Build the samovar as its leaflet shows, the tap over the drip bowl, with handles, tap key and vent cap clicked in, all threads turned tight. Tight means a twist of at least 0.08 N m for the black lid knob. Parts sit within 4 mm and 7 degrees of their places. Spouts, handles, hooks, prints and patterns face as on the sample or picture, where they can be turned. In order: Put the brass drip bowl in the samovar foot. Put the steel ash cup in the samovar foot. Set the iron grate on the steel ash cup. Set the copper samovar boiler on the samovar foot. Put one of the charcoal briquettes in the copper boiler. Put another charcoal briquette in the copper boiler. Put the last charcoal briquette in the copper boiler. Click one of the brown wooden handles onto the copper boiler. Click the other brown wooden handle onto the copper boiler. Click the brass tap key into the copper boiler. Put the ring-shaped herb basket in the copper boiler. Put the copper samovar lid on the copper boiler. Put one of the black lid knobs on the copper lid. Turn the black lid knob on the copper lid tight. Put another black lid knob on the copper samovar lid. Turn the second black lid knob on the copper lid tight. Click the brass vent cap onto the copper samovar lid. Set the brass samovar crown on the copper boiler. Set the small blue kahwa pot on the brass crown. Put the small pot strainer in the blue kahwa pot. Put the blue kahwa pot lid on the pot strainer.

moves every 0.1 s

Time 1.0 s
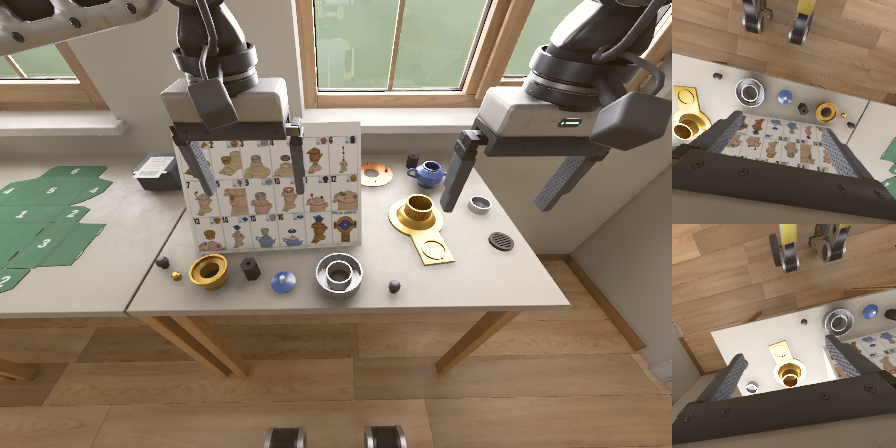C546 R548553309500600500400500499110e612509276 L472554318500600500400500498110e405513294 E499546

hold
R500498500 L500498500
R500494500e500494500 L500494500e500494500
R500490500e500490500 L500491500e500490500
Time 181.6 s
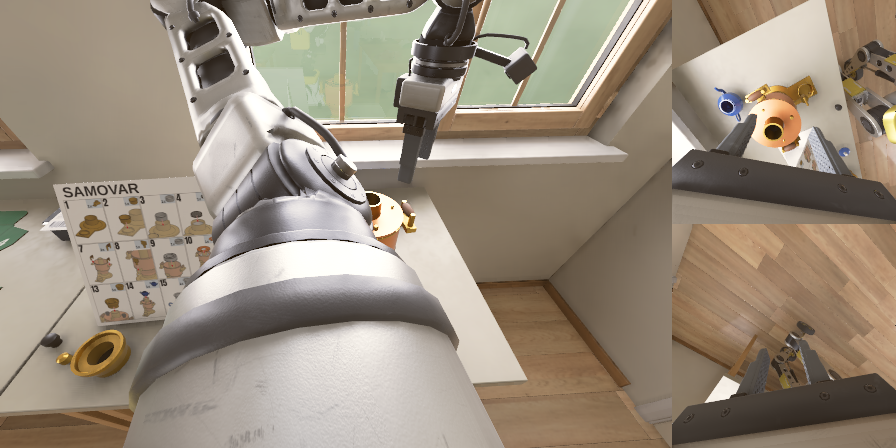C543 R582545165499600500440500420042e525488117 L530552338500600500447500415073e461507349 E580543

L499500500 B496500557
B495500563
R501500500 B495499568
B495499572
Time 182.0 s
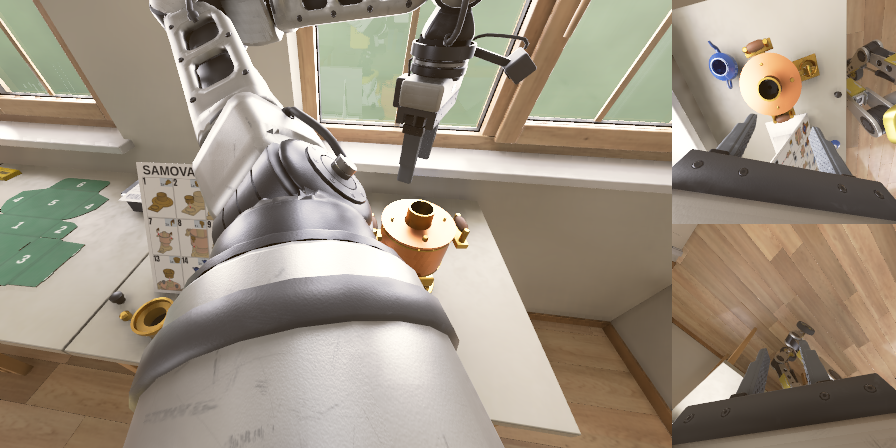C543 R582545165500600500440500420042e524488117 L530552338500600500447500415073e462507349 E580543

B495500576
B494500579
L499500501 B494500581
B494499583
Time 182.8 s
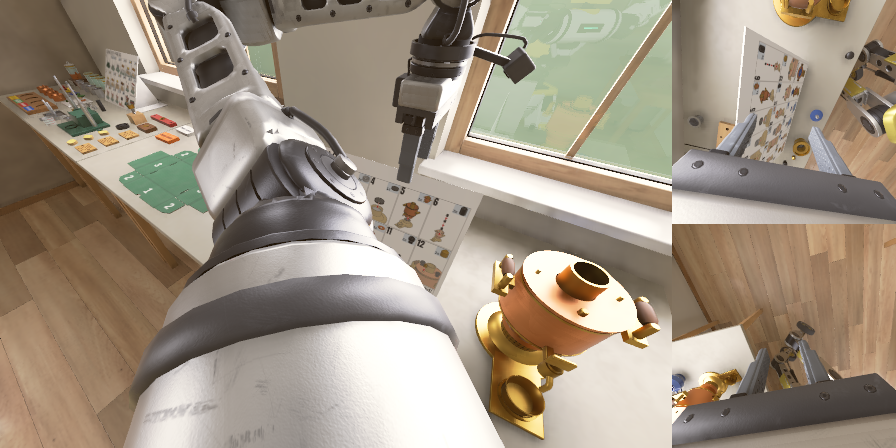C543 R582545165499600500440500420042e524488117 L529552338500600500447500415073e462507349 E580543

B495500576
B495499572
B495499568
B496500562
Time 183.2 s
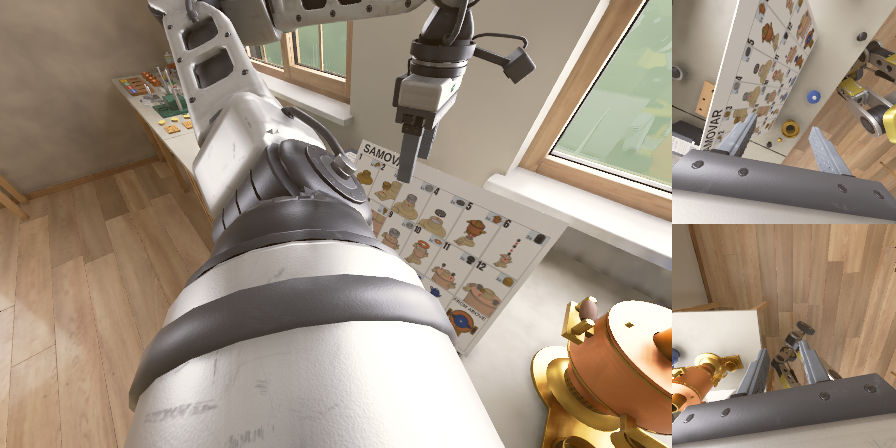C543 R582545165499600500440500420042e524488117 L529552338500600500447500415073e462507349 E580543

B496500556
L501500500 B496500550
B497500543
R499500499 B498500535
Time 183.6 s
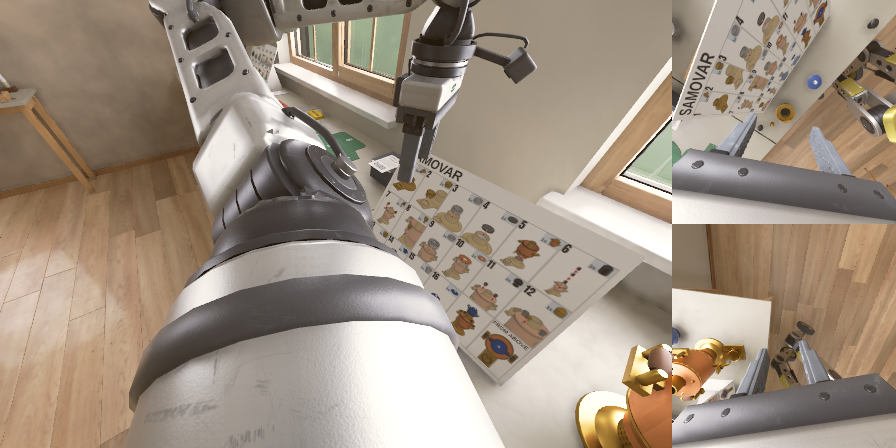C543 R582545165500600500440500420042e526488118 L530552338500600500447500415073e461507348 E580543

B498500527
L501500500 B498500519
B499500511
R500500499 L501500500
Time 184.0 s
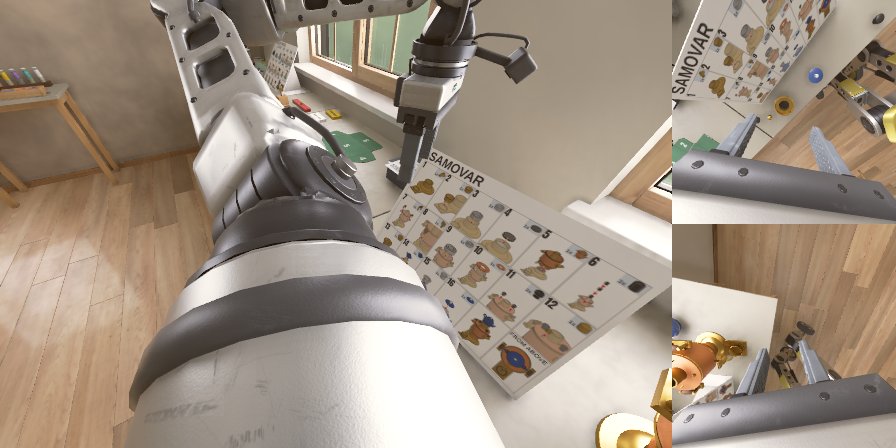C543 R582545164500600500440500420042e527488118 L530552338500600500447500415073e459507348 E580543

hold
hold
hold
hold
E495501
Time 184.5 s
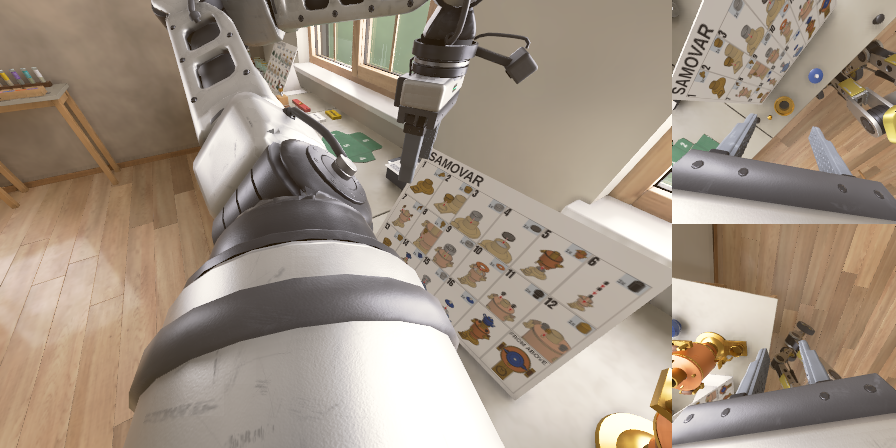C543 R582545164500600500440500420042e527488118 L530552338500600500447500415073e459507348 E580543

E478501
E449502
E416503
E385505
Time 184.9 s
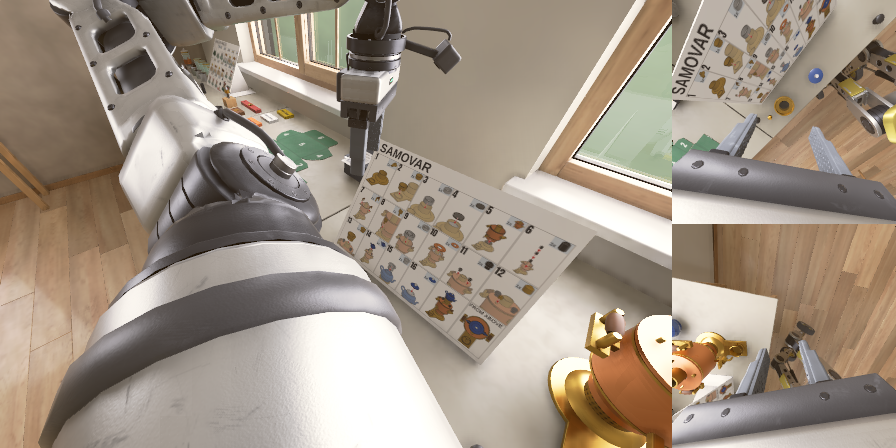C544 R595544185500600500460500408042e552488127 L504552342500600500468500405073e433507336 E566544

E364506
E353506
E354506
E366505
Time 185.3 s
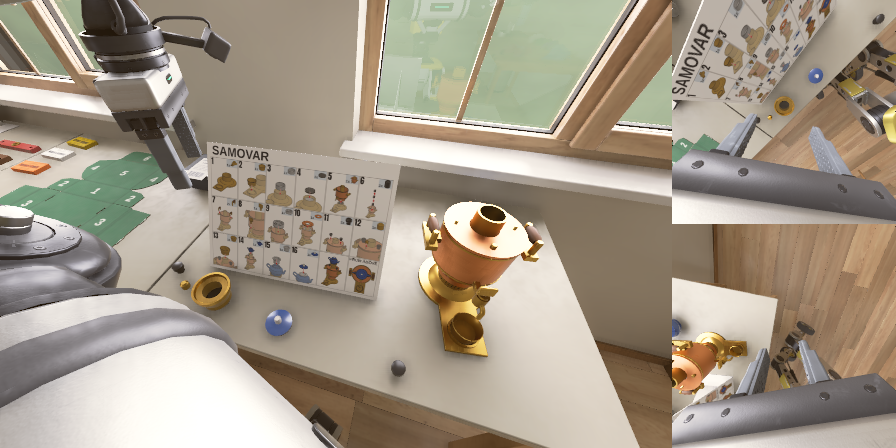C545 R604544242500600500514500401042e598487170 L445551329500600500522500402073e388507287 E535545

E390504
E422503
hold
hold
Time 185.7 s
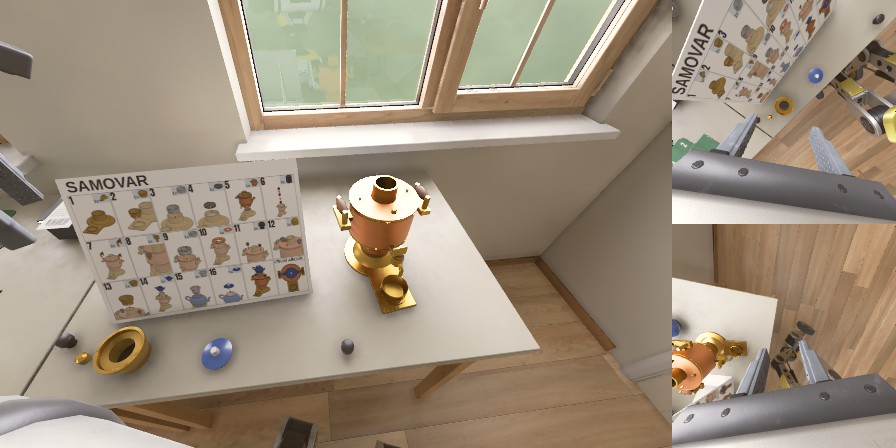C546 R591544283500600500552500414042e614487215 L411551300500600500559500419073e375506238 E512546

hold
hold
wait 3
B498500500
B488500500
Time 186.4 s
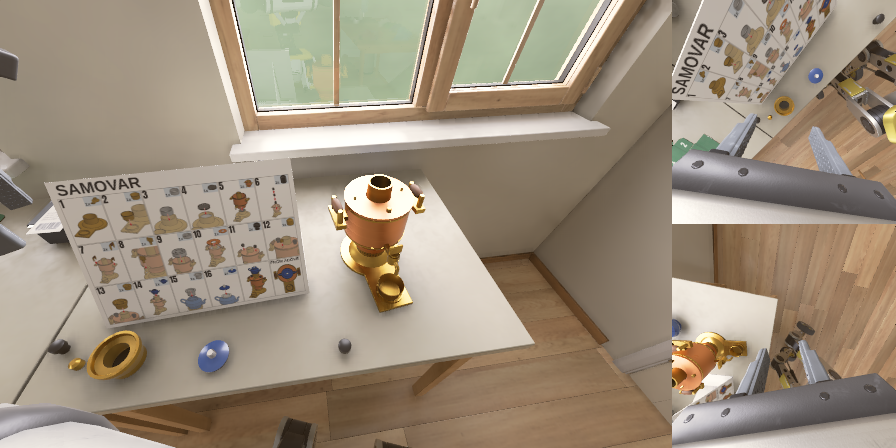C546 R590544284500600500553500415042e614487216 L410551299500600500560500420073e374506237 E511546

B473500500
B458500500
B448500500
B444500500
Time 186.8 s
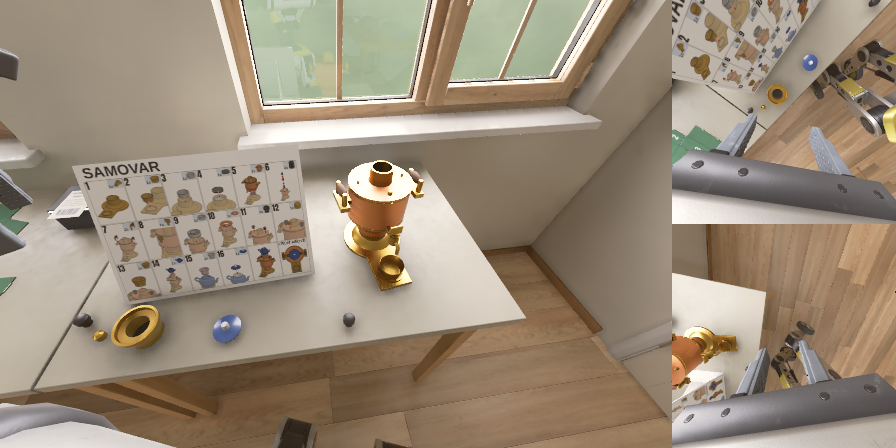C546 R590544284500600500553500415042e614487216 L410551299500600500560500420073e374506237 E511546

B446500500
B453500500
B465500500
B480500500
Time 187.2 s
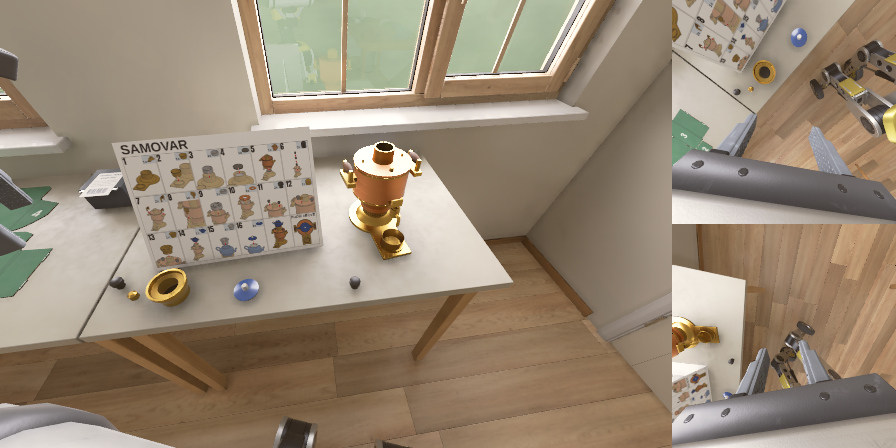C546 R590543284500600500553500415042e614487215 L410551299500600500560500420073e374506236 E511546

B495500497
B505500488
B510500474
R501500500 L501500501 B512500459
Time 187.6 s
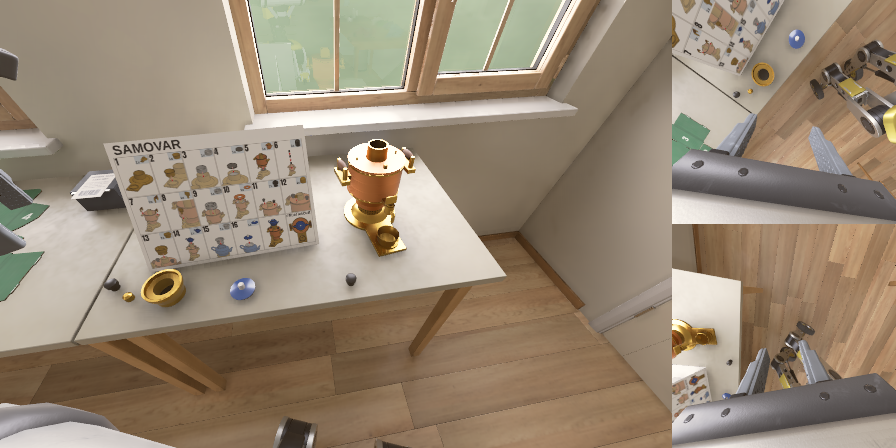C546 R590544284500600500553500415042e614487215 L410551299500600500560500420073e375506239 E511546

R501500499 B514499447
B517499438
L501500501 B519499431
R500500500 B520499427
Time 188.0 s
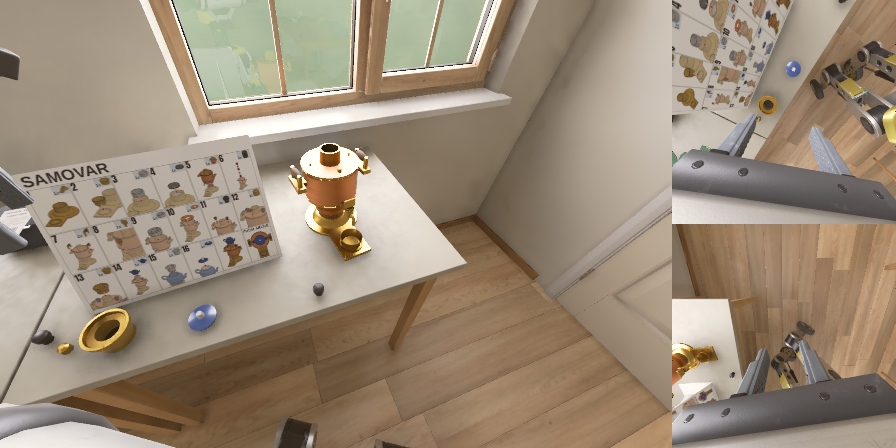C546 R591544284500600500553500415042e614487216 L410551299500600500560500420073e374506237 E511546

B520498427
B519498431
B517499437
B515499446
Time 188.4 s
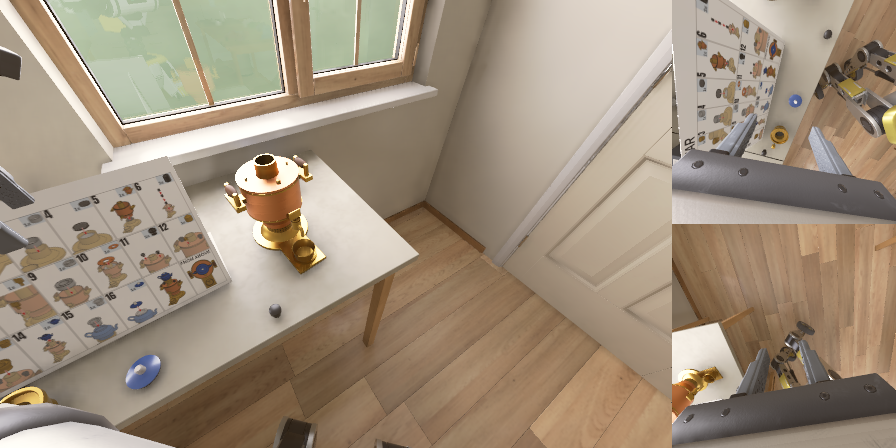C546 R590544284500600500553500415042e614487216 L410551299500600500560500420073e374506237 E511546

L499500499 B512500457
B509500470
B504500485
R499500501 L499500499 B502500500
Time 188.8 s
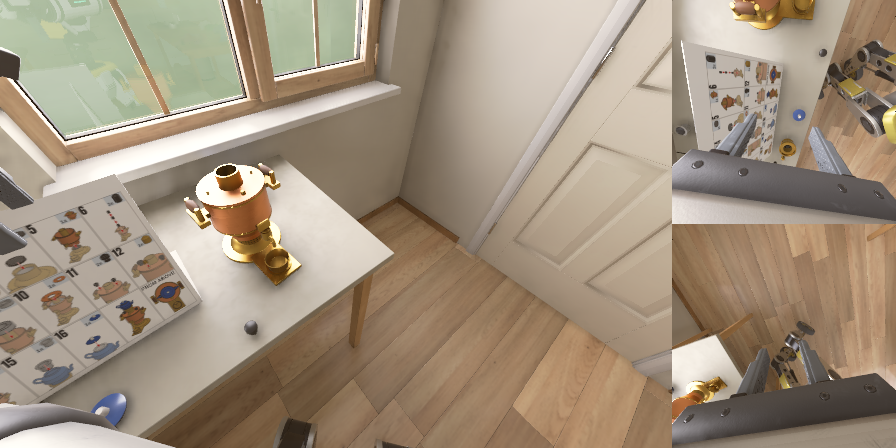C546 R590544284500600500553500415042e614487215 L410551299500600500560500420073e374506237 E511546

B504500515
B508500530
L499501501 B512500544
R500500501 L499500500 B515501555
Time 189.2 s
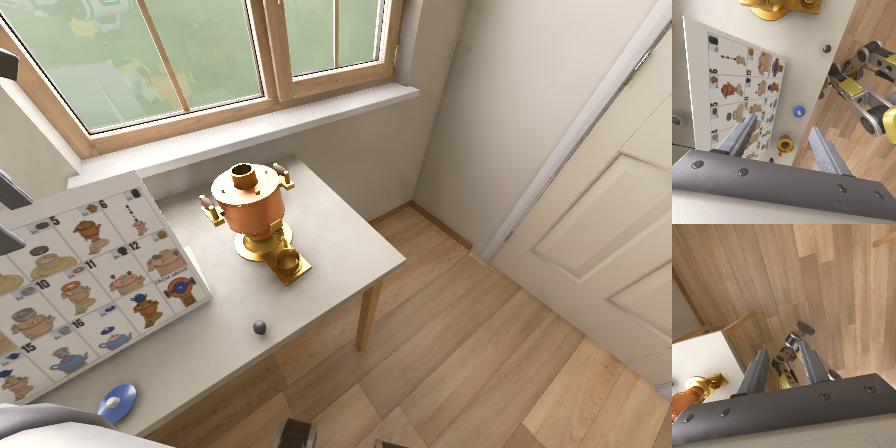C546 R590544284500600500553500415042e614487216 L410551299500600500560500420073e374506237 E511546

B518501564
R499500501 L500500500 B520501570
L500500500 B520501573
B520502572
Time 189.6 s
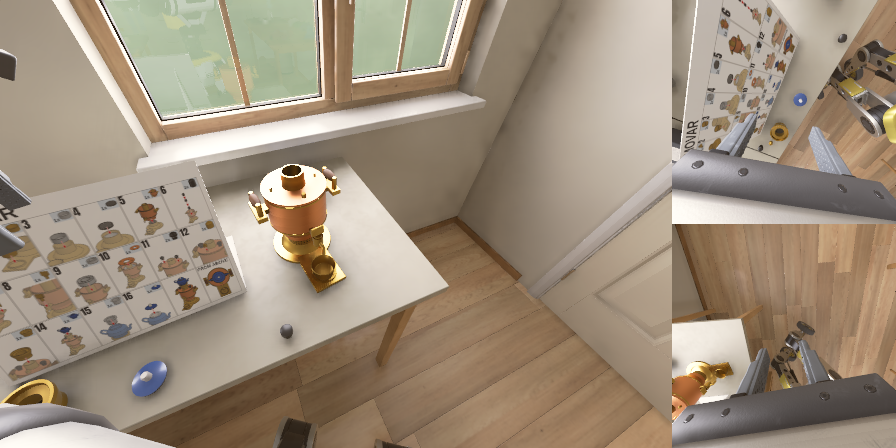C546 R590544284500600500553500415042e613487216 L410551299500600500560500420073e374506236 E511546

B519502568
B517501561
B514500552
B510500540
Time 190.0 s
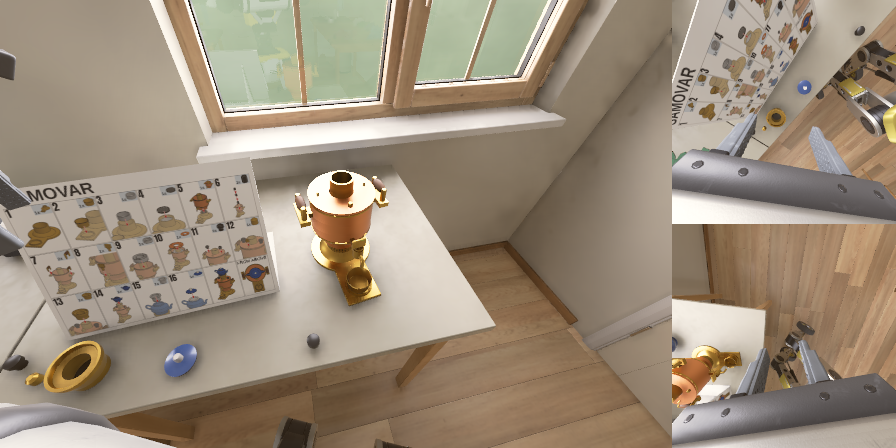C546 R590544284500600499553500415042e614487216 L410551299500600500560500420073e375506236 E511546

B507500526
R500500499 L500500500 B503500511
R501500498 L501500501
hold
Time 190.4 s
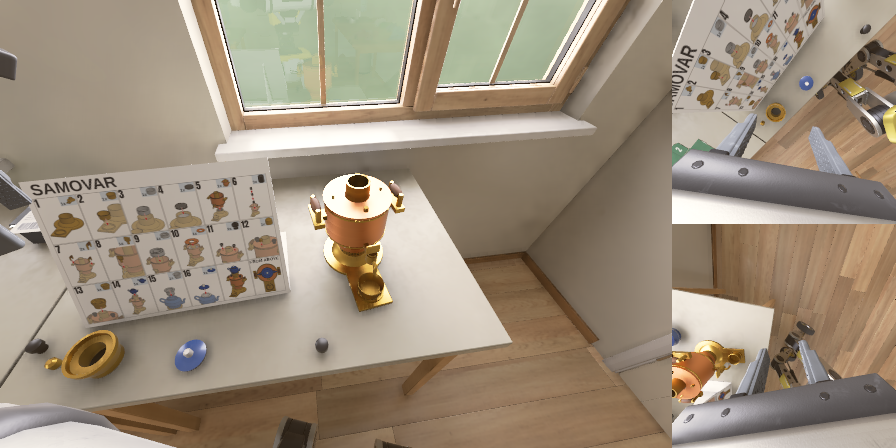C546 R590544284500600500553500415042e614487216 L410551299500600500560500420073e374506237 E511546

hold
hold
hold
Le496510504
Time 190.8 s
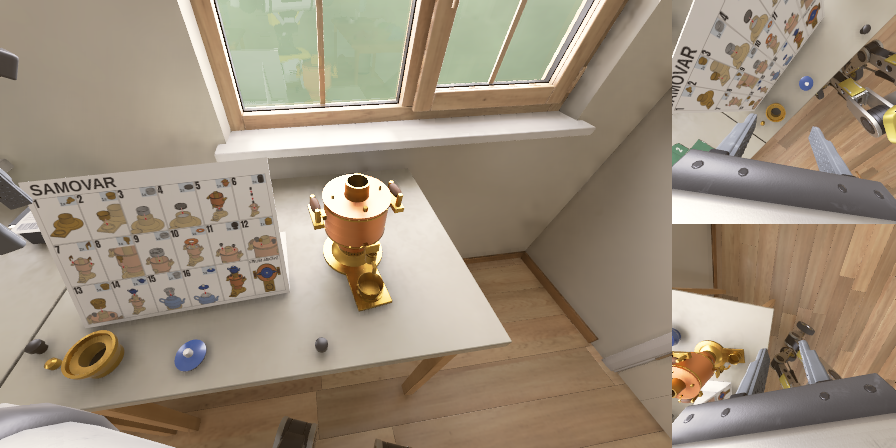C546 R590544284500600500553500415042e614487216 L410551299500600500560500420073e374506237 E511546

Le493520508
Le493524511
Le494523511
Le495521511
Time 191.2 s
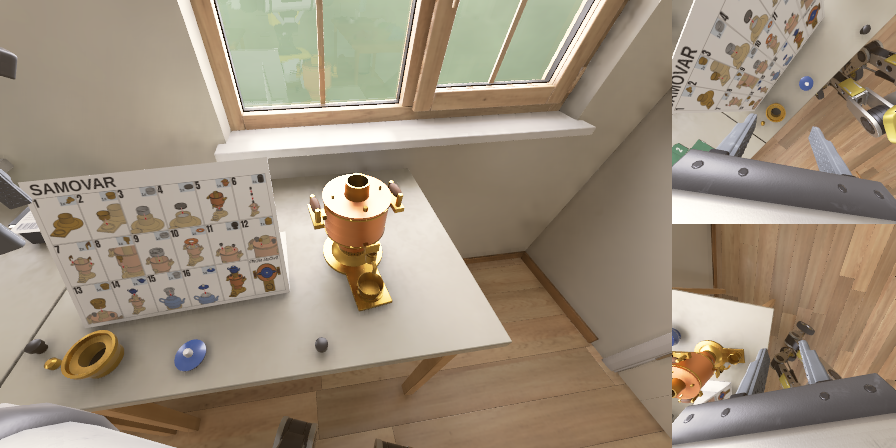C546 R590544284500600500553500415042e614487216 L410551299500600500560500420073e372515241 E511546

Le496519510
Le497516508
Le498515508
hold
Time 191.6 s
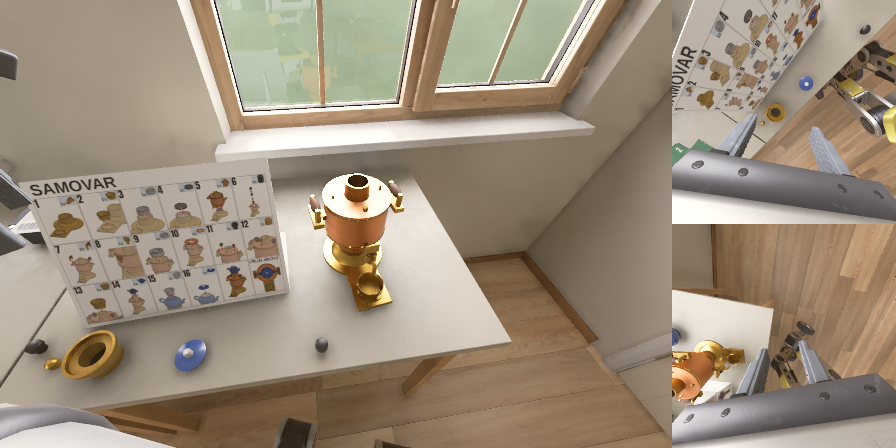C546 R590544284500600500553500415042e614487216 L410551299500600500560500420073e370523245 E511546

hold
hold
hold
L504502502500502500500
L510506505500505500494
